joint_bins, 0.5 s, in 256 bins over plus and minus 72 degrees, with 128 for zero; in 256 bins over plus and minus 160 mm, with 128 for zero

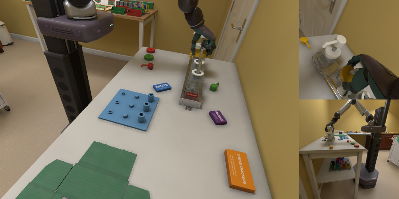R joints 26 48 39 97 -50 13 16, 621 71 995, -1 -1 -100, 91 41 -1, 49, tips 13 15 124, 24 78 125, 6 79 124, -10 42 56, -22 42 51. Torso joints 781. Base. Camera 582 -708 1289, -18 76 -63, 96 28 7

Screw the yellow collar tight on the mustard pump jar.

70 123 70 128 115 141 224 91 129 129 128 128 128 128 128 128 128 127 129 127 128 128 128 129 128 128 128
